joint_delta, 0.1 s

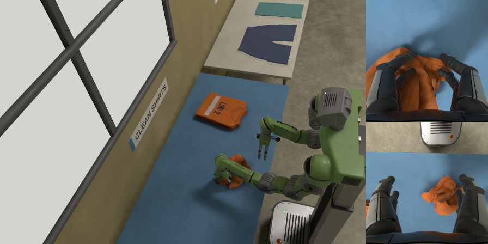R joints -8 -59 96 81 105 165 23, 353 -162 1018, 0 0 -100, 0 100 0, 126, tips 18 -74 147, 18 74 147, -18 74 147, -18 -74 147. L joints -17 24 23 47 142 115 -21, 582 44 845, 0 0 -100, 100 0 0, 50, tips 18 33 147, 18 -33 147, -18 -33 147, -18 33 146. Torso joints 769. Base. Camera 280 1030 2710, 30 -58 -76, -94 -31 -13

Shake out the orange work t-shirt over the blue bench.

R500500501498500500500500 L499495499503500496503494t500495500i500505500m500504500r500496499 B500500500
